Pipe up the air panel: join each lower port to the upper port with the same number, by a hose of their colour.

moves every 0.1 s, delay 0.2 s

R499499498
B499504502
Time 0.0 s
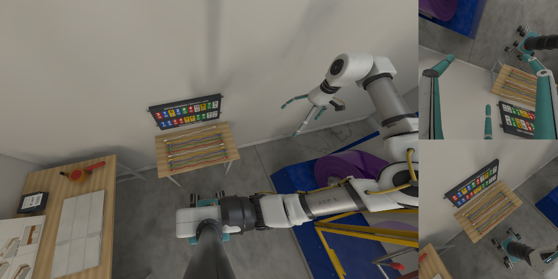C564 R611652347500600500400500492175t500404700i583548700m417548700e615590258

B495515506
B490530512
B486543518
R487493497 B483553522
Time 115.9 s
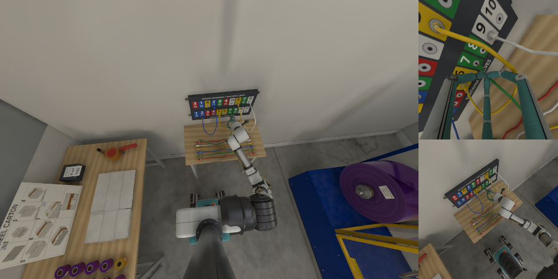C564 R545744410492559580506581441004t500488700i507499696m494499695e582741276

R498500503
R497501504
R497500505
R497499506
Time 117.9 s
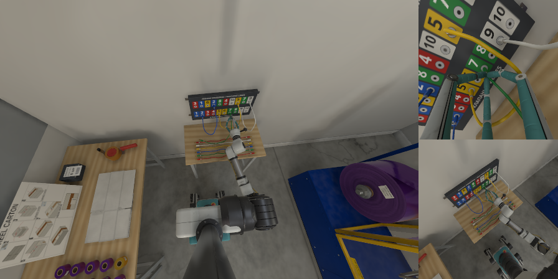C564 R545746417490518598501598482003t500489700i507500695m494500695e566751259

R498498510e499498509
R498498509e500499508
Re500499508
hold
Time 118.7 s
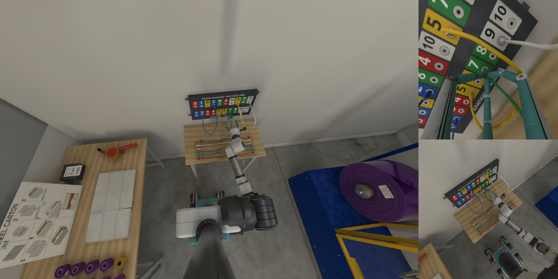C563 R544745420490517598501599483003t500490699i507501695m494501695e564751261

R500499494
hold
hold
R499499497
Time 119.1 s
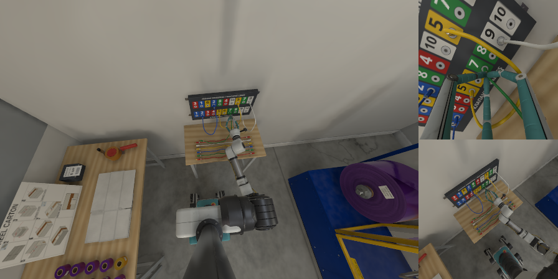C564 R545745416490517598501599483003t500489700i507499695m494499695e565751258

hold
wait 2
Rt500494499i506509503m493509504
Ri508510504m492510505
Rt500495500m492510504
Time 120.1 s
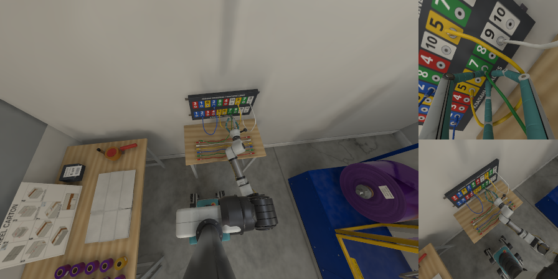C564 R545745416490517598501599483021t500483699i514508699m486509700e565751257

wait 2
R500482494m501500500e509498500
R501464489i500500501e519496500
R501443484e528493504
R501433480e533491507
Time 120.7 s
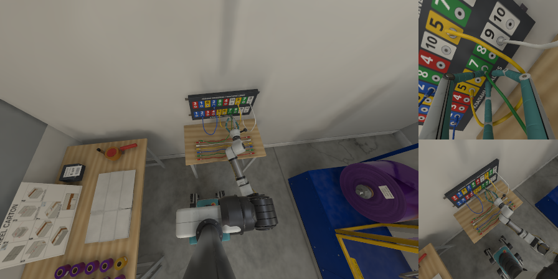C564 R545745415490517598501599483022t500483699i515508699m485509699e566751257

R502439466500499500500e533491494
R505454449i500500499e533493474
R507476433499497499500e535492450
R509490425498495498500
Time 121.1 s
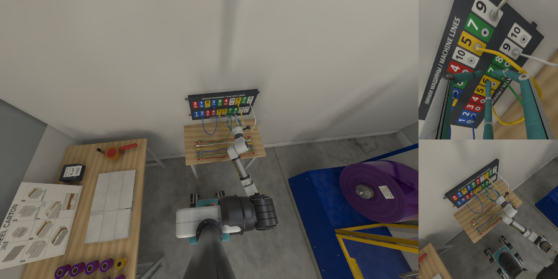C564 R546726409490516598501599484021t500483700i515508700m486509699e575748258

R508502422497493497500e555473429
R504509424496490496500e562462428
R492518434497484493500e571449441
R480525448499478490500e569444461
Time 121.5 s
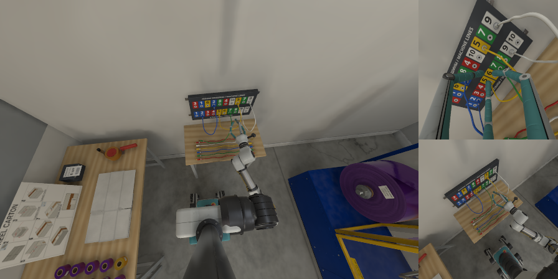C564 R548721387486519597503598481021t500483700i515508699m486509699e588744240

R472529467503474488500e559449482
R471528482506472487500e546459499
R472525492509471489500e540465515
R474522498509470490500e540465530
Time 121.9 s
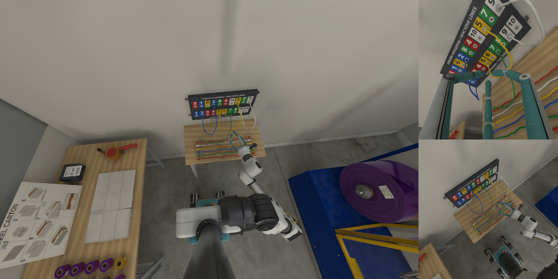C564 R541729367465523591519597483021t500483700i515508699m486509699e612726225

R474522502506470493500
R475520504503470495500
R477518505499474496500
R481515505496478497500
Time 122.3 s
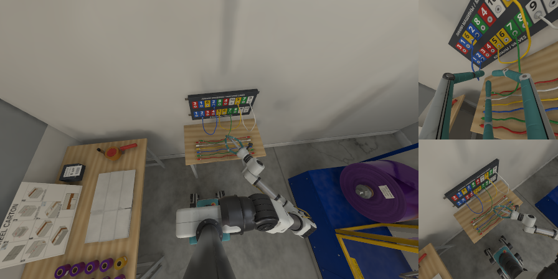C564 R530737366439520576532595501022t500483700i515508699m486509699e624714237

R484511505494483497500
R486509504493486498500
R487508503492489498500
R488508503492492498500
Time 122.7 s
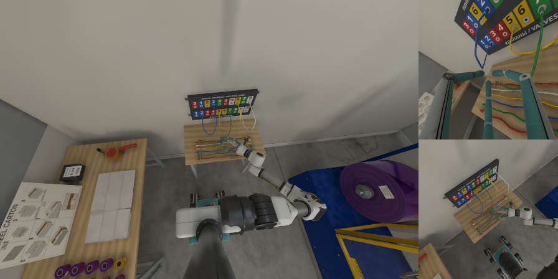C564 R523742366424524560534594506022t500483700i515508699m486509699e630704251

R488507502491494497500
R488507502491495497500
R487507502491495497500
R487507503491496496500
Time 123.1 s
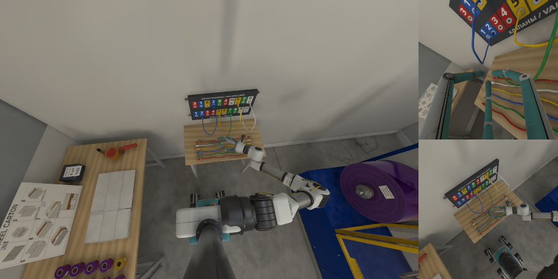C564 R519745367419530550535594501022t500483700i515508699m486509699e633696265

R486508503491498496500
R485509503490499495500
R482511503490501494500
R481512505490502492500
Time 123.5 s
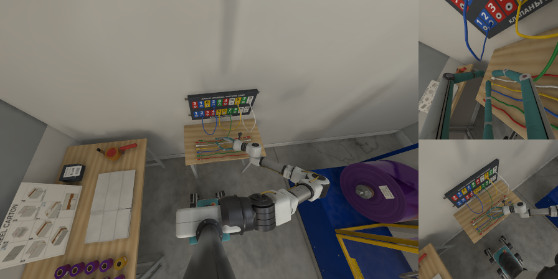C564 R515749367418538542539592493022t500483700i515508699m486509699e632690275

R477516507490504490500
R474520510490505488500
R473532519491504485500
R473541527492501484500
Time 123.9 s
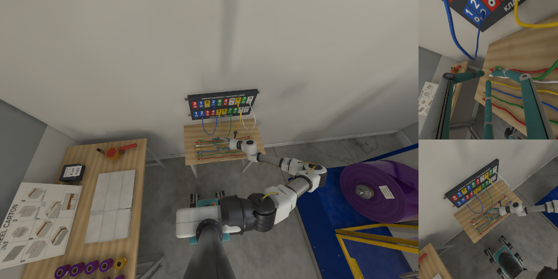C564 R508755369423550539546587480022t500483700i515508699m486509699e627681292

R474544529493496486500
R475538524494492490500
R482525514496493494500
R489512506t500501500
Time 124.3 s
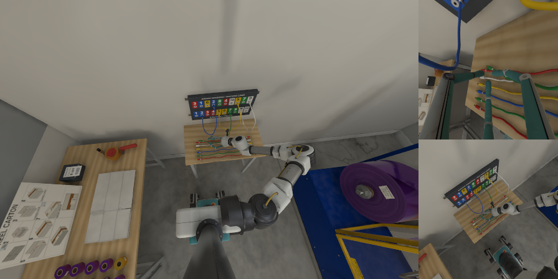C564 R501767376431563535557577473022t500483700i515508699m486509699e616675309

R496504501499498498500
hold
hold
hold
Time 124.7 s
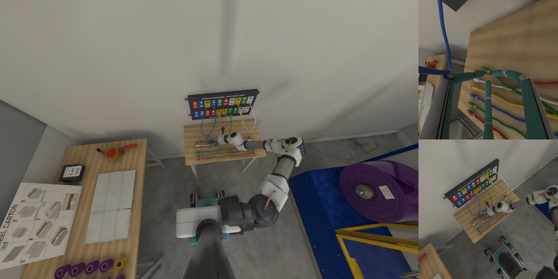C564 R497774379432568528563573474021t500483699i515508699m486509699e608674317

hold
R498499499
hold
hold
R499499499t500499500
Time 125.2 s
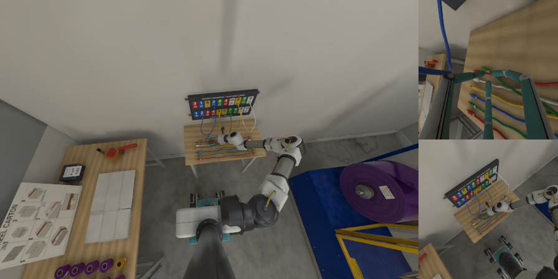C564 R497774379432568528563573474021t500483699i515508699m486509699e608673318

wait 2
R490506502
R482514504500501500500
R481522504
R487525503
R493519501t500501500
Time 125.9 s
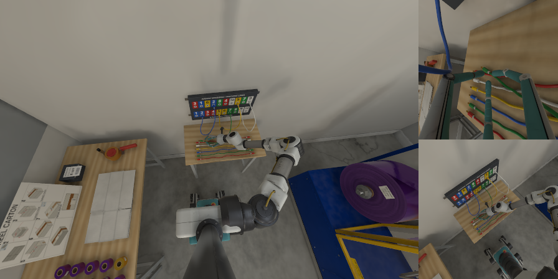C564 R494776380432568528563573474021t500483699i515508699m486509699e605675319

hold
hold
hold
Ri500501501
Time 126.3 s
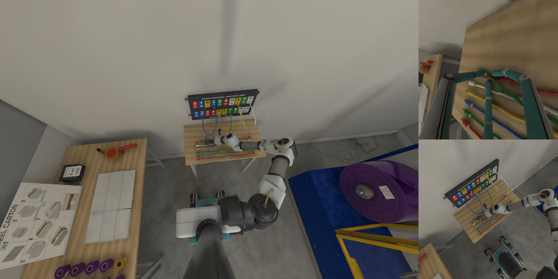C564 R491783381432568528563573473020t500483699i515508699m486508699e602682319

Rm499501501
hold
Rt500508500i475486489m525486489
hold
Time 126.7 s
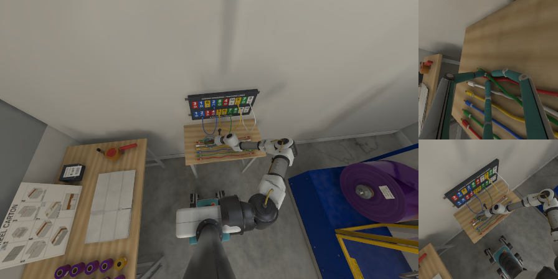C564 R491783381433568528563573473020t500483699i514508699m486508699e602682320

Ri481490491m519490491
Rt500506499
Rt500510498
Rt500513497
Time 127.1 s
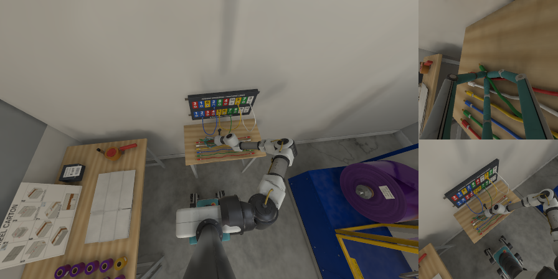C564 R491783381433568528563573473005t500488700i507500696m492500696e602682319

Rt500515496
Rt500517495
Rt500518493
Rt500518492
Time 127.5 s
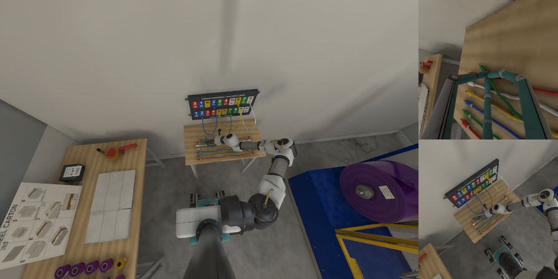C564 R491783381432568528563573473004t500490701i506502696m492502697e602682319

Rt500518491
hold
Rt500516492
hold
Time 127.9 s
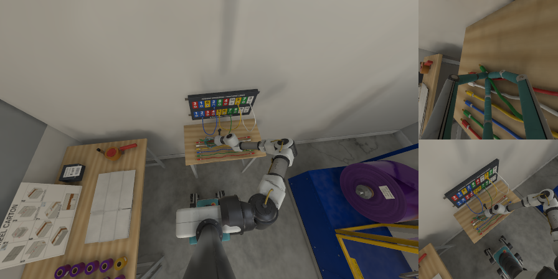C564 R491783381432568528563573473003t500492699i507503696m493503697e602682319

Rt500514494
Rt500505499
R501491498t500501501
R503482498t500500501
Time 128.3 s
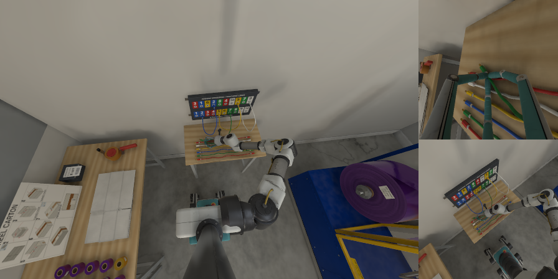C564 R491783381432568528563573473002t500492698i507503696m493503697e602682319

R506473498t500500501
R508470497
R507475498
R504485498
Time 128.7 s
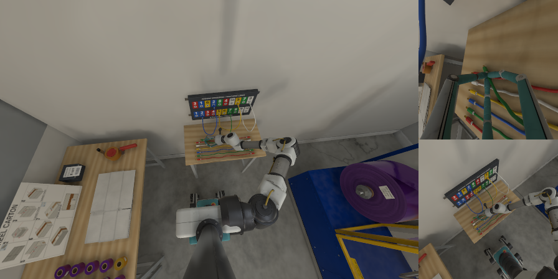C564 R493778380432568528563573473003t500491699i507501697m493501697e604678319

R501493499
hold
R499498499
hold
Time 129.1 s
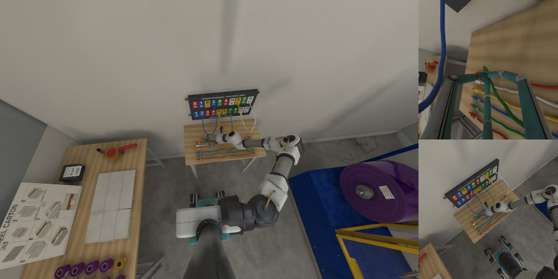C564 R494773380433568528563573473003t500491699i507501697m493501697e606672319

R501498496500502500500
R507495487502506501500
R515491476504511503500
R524487467505517504500
R531481463506522505500e547526442
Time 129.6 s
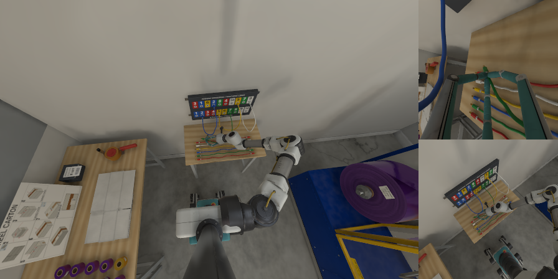C564 R496772378433568531561574472003t500491699i507501697m493501697e610674315

R537472465506526505500e547522436
R542463468506528506500e544514435
R547454474506528507500e540501438
R549449480505526509500e536488442
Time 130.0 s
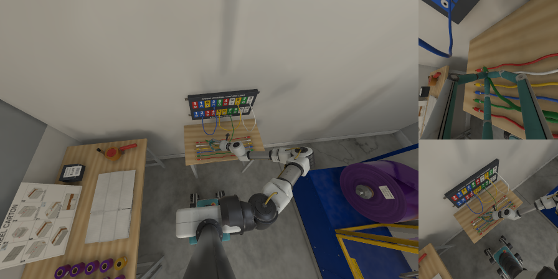C564 R504768370439563548551578464003t500491699i507501697m493501697e621679302

R551445486503523511500
R551444490501518512500
R552443492500513513500
R552443494500508513500
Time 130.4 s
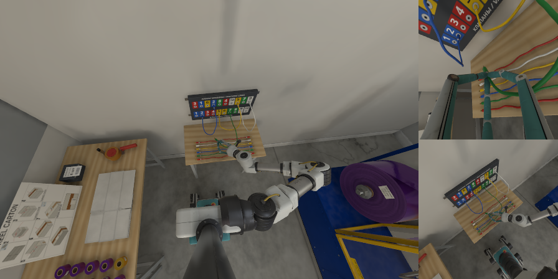C564 R521752364451555568532584455003t500491699i507501697m493501697e633678283

R552443496500504512500
R551443498502502510500
R551443500503502507500
R551443502505504503500
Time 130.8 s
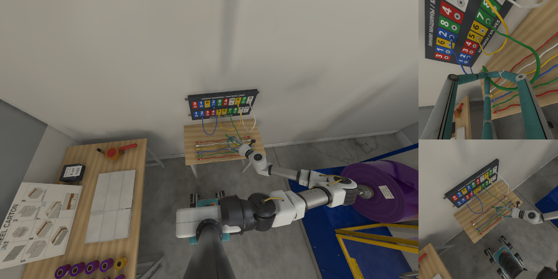C564 R539733363452548574514587452003t500491699i507501697m493501697e642665262

R550443505506507500500
R547445510507511497500
R541451520508515495500e497476480
R532463531508517493500e499484504
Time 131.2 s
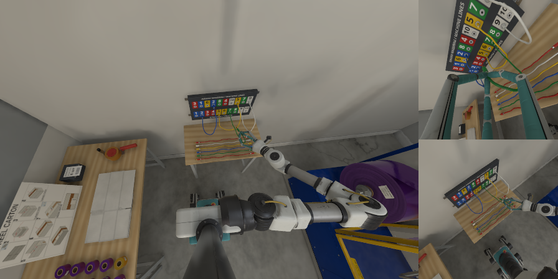C564 R556715364453542578507590456003t500491699i507501696m493501697e643653243

R518482544507517493500e501505532
R505500554505515493500e501530552
R496516563504513494500e499549565
R491524568503510496500
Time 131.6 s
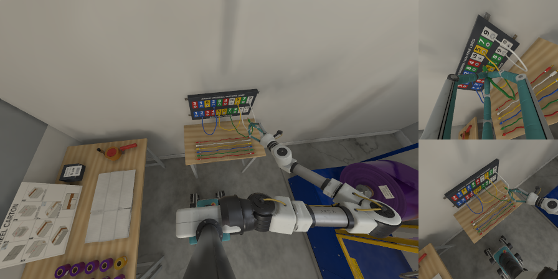C564 R570701373469537588506593463003t500491699i507501697m493501697e643646242

R489528571
R489527568501504499500
R490524560
R492518547
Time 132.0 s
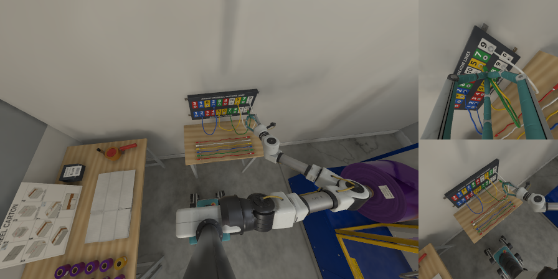C564 R569708395482535592506594465003t500491699i507501696m493501697e641663263

R494511528
R497504513
hold
R499498500
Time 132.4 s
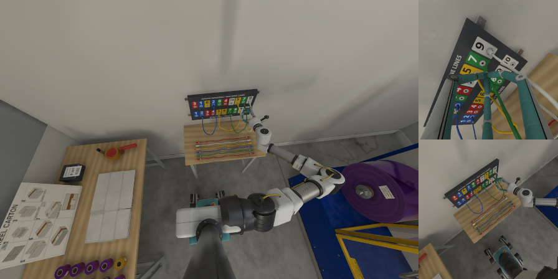C564 R567715412483535592506594465003t500491699i507501696m493501697e636674276

hold
hold
hold
hold
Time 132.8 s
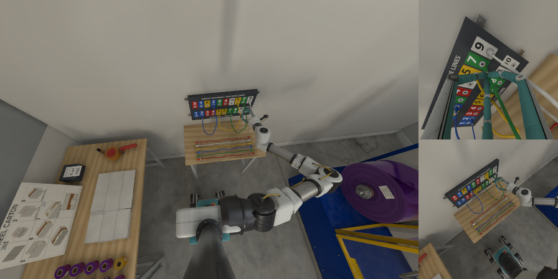C564 R567716413483535592506594465003t500491699i507501696m493501697e636675278

hold
R499495501
R499493503
R499493505
R498496504
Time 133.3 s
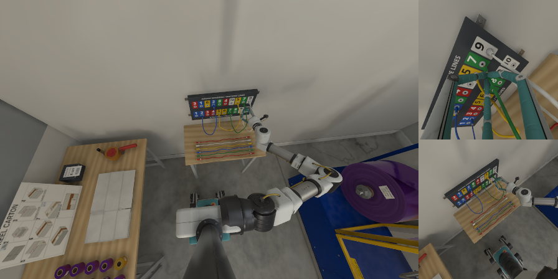C564 R567715413483535592506594465003t500491699i507501696m493501697e636675278

R497499504
R496500504
R497500505
R498499505
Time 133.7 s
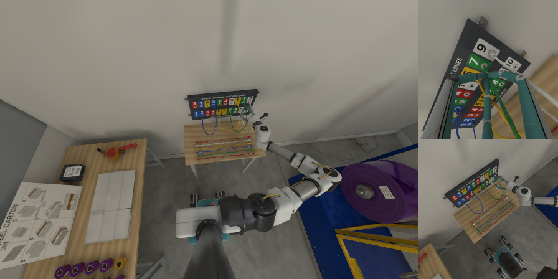C564 R567714415483535592506594465003t500491699i507501696m493501697e635675279

R498499504
R498498502
hold
hold
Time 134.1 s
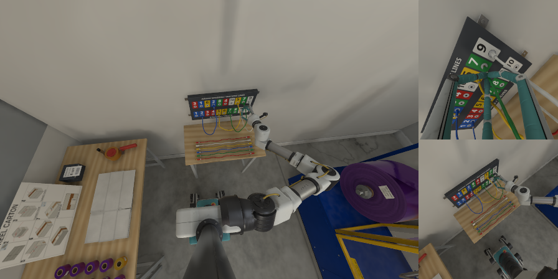C564 R567715417483535592506594465003t500491699i507501696m493501697e634676280

R499500502505500500500
R499502503509500501500
R499505504513500501500
R498505505513500502500
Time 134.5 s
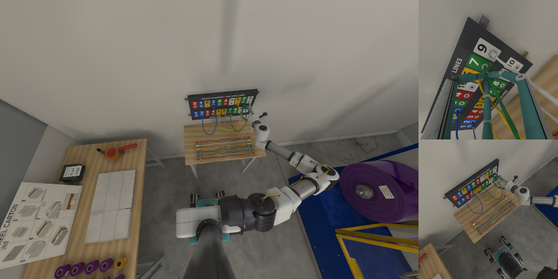C564 R567714417484533593506594467003t500491699i507501696m493501697e634676281

R498504509510500501500
R497501512
R498498514
R499497516
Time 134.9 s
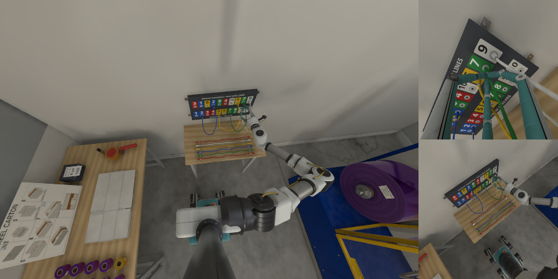C564 R566716419483521596504598479003t500491699i507501696m493501697e633683280

R498497515
R498498514
hold
hold
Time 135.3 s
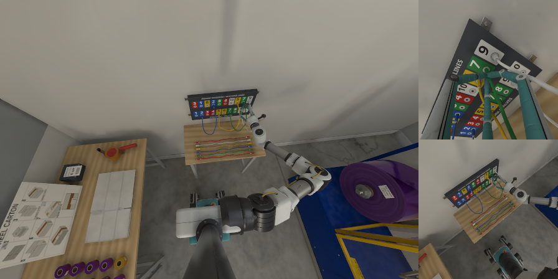C564 R566716422483520596504598480002t500491699i507501695m493501696e631684283

hold
R499498503t500501501
R500498497
R500499494
R500499494
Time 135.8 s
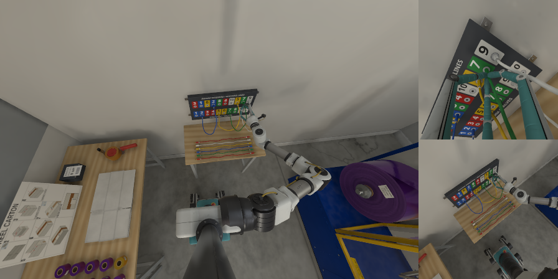C563 R566715423483520596504598480002t500491699i507501695m493501696e631684283

R499498495
Rt500501499
hold
hold
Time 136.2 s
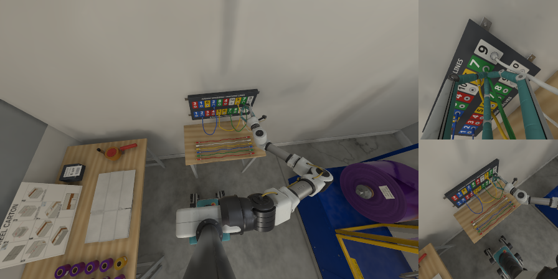C564 R567716419483520597504598480003t500490700i507500696m493501697e633684280

hold
Rt500496500i506508504m495508504
Rt500492500i510511505m491511504
Rt500493500i511512504m490512504e500504496
Rt500498500i506505501m495504501e499511494
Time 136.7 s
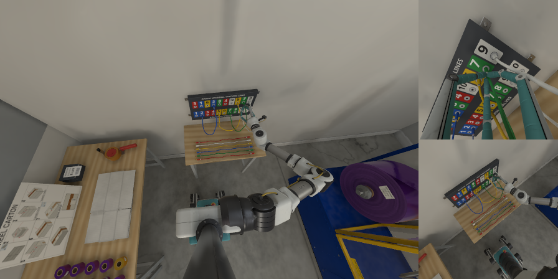C564 R567716419483520597504598481005t500489700i507501697m492501697e633683279

Ri500499500e497517493
Ri498497499m500499499e496520492
Rm500499499e495522491
Rm500499499e495523490
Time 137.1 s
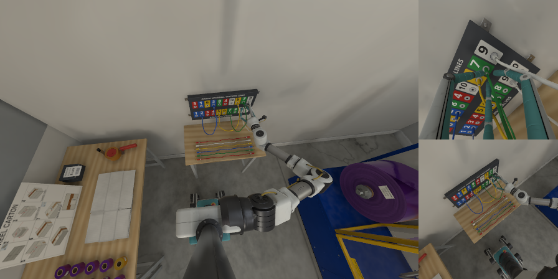C564 R567716419483520597504598480025t500483700i517511700m484510700e632686278

Re494524490
R499498498e493524490
R501495487e500513483
R503491470m500500501
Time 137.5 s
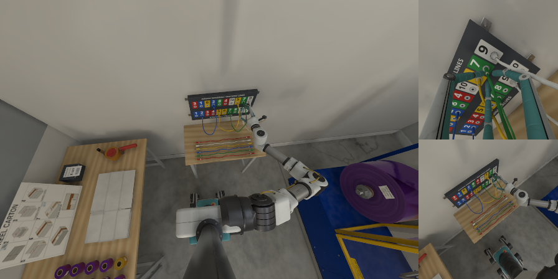C564 R567716419483520596504598480022t500483700i515509700m485509699e631693276

R507487449500499499500
R509484433500497499500m501500500
R508486430499495498500e533414461
R505488435499494498500
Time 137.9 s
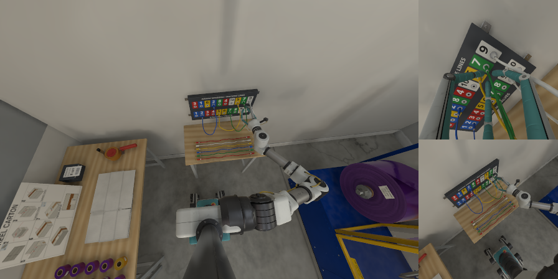C564 R569713408483520596505598480022t500483700i515509700m485509700e636688264

R501491441498493498500e513378493
R495497443497490498500
R490503441495488497500
R478514444494484497500
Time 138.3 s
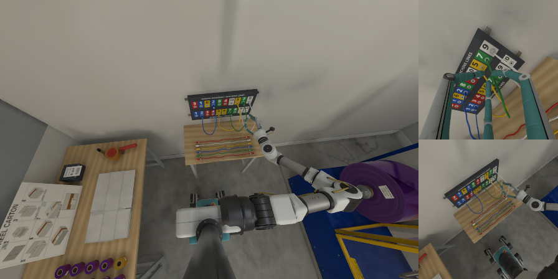C564 R571710390479521595508598480021t500483700i515509700m486509699e642662259

R466525451492481496500
R453535464491478496500
R445540475490476495500
R440543485491475493500
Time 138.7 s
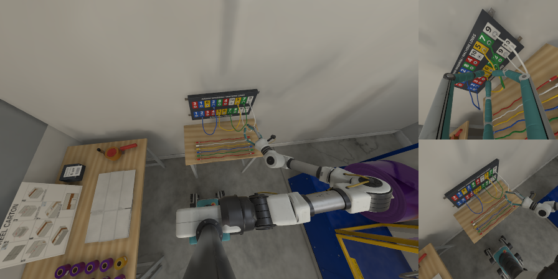C564 R564714372464528589514596476021t500483700i515509700m486509699e641639259

R437543491492475491500
R442540496494476490500e495601496
R447534498495478491500e487601497
R450531499496480491500e480594502
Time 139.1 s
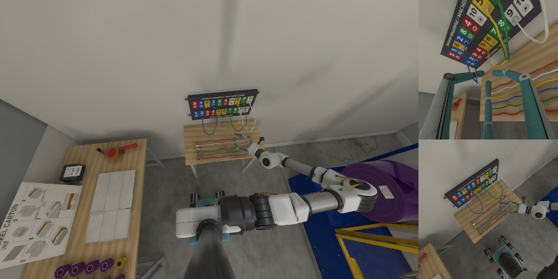C564 R545729364444539573528592472021t500483700i515509700m486509699e642656259

R447533501496478491500e470589515
R441539504495474489500
R438546508493472489500
R438548513492472490500
